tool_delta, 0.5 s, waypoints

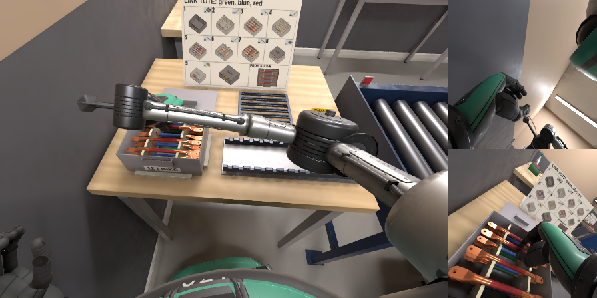R -153 396 373, 0 99 13, 12 -13 98, 0, tips 15 36 124, 16 57 125, 7 44 65, -10 41 58, -21 39 53. L -269 288 47, 33 -61 71, 89 46 -2, 21, tips 15 -29 124, 21 -64 126, 4 -65 125, -12 -65 122, -28 -67 110. Base. Head -10 49. Camera 481, 1 81 59, 100 -1 0

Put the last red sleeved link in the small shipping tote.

R500499514500500500500t501506498i501494497m500500500r500500500l501500500 L500500500t500500500l500500500
